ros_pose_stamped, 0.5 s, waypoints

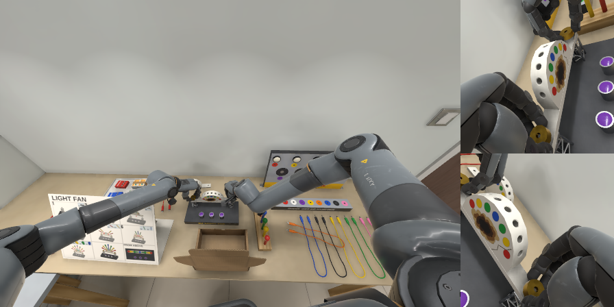R 543 -88 111, -1 0 -100, 98 21 -1, 17, tips 17 29 123, 25 63 124, 6 63 125, -13 42 58. L 581 96 110, -1 1 -100, -49 87 1, 17, tips 17 -29 123, 25 -62 125, 6 -62 124, -13 -41 58. Base. Camera 132 -15 782, 73 -13 -67, -17 -99 0
right_pose: {position: {x: 0.5433, y: -0.0883, z: 0.1113}, orientation: {x: -0.628, y: -0.778, z: 0.003, w: 0.002}}
right_gripper: {position: 0.0173}
right_thumb: {thumb_x: 0.0170, thumb_y: 0.0291, thumb_z: 0.1231}
right_index: {index_x: 0.0250, index_y: 0.0631, index_z: 0.1244}
right_middle: {middle_x: 0.0056, middle_y: 0.0627, middle_z: 0.1245}
right_ring: {ring_x: -0.0134, ring_y: 0.0418, ring_z: 0.0578}
left_pose: {position: {x: 0.5805, y: 0.0961, z: 0.1096}, orientation: {x: 0.254, y: -0.967, z: -0.006, w: 0.003}}
left_gripper: {position: 0.0169}
left_thumb: {thumb_x: 0.0166, thumb_y: -0.0289, thumb_z: 0.1231}
left_index: {index_x: 0.0249, index_y: -0.0625, index_z: 0.1248}
left_middle: {middle_x: 0.0056, middle_y: -0.0620, middle_z: 0.1241}
left_ring: {ring_x: -0.0134, ring_y: -0.0410, ring_z: 0.0578}
base: {forward: 0.0000, left: 0.0000, turn_left: 0.000}

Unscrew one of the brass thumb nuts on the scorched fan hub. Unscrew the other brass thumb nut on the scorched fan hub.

right_pose: {position: {x: 0.5435, y: -0.0887, z: 0.1103}, orientation: {x: -0.239, y: -0.971, z: 0.002, w: 0.005}}
right_gripper: {position: 0.0028}
right_thumb: {thumb_x: 0.0182, thumb_y: 0.0490, thumb_z: 0.1171}
right_index: {index_x: 0.0240, index_y: 0.0534, index_z: 0.1215}
right_middle: {middle_x: 0.0056, middle_y: 0.0537, middle_z: 0.1214}
right_ring: {ring_x: -0.0134, ring_y: 0.0426, ring_z: 0.0562}
left_pose: {position: {x: 0.5808, y: 0.0956, z: 0.1095}, orientation: {x: 0.642, y: -0.767, z: -0.007, w: 0.003}}
left_gripper: {position: 0.0022}
left_thumb: {thumb_x: 0.0186, thumb_y: -0.0483, thumb_z: 0.1172}
left_index: {index_x: 0.0239, index_y: -0.0516, index_z: 0.1214}
left_middle: {middle_x: 0.0056, middle_y: -0.0536, middle_z: 0.1208}
left_ring: {ring_x: -0.0132, ring_y: -0.0412, ring_z: 0.0571}
base: {forward: 0.0000, left: 0.0000, turn_left: 0.001}
